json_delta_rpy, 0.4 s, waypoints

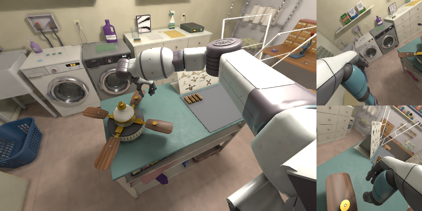R 753 -226 151, 0 0 -100, 6 -100 0, 36, tips 21 30 153, 33 86 155, 9 86 155. L 455 477 558, 0 0 -100, -100 0 0, 119, tips 21 14 152, 30 -130 154, 6 -130 154. Base. Head -25 46. Camera 151 -34 685, 63 -29 -72, -42 -91 0

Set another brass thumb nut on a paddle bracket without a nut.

{"right": {"position": {"x": -77.3, "y": -138.0, "z": -9.0}, "rotation": {"roll": 0.0, "pitch": 0.1, "yaw": 16.2}, "thumb": {"thumb_x": 0.1, "thumb_y": -0.4, "thumb_z": 0.0}, "index": {"index_x": 0.1, "index_y": 0.2, "index_z": 0.2}}, "left": {"position": {"x": -0.5, "y": -0.1, "z": 0.0}, "rotation": {"roll": 0.2, "pitch": 0.0, "yaw": 0.0}}, "base": {"forward": 0.0, "left": -0.1, "turn_left": 0.0}, "head": {"pan": 0.1, "tilt": 0.0}}
